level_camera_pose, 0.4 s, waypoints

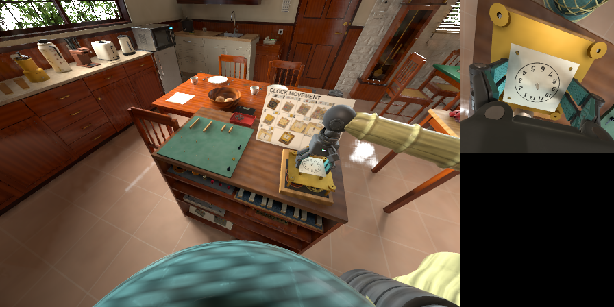R 343 501 417, 0 100 -1, -96 0 28, 99. Base. Camera 609, 0 71 70, 100 0 0
R586625354500600499404500528099 B500500500

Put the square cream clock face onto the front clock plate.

R586628354500600499404500528094
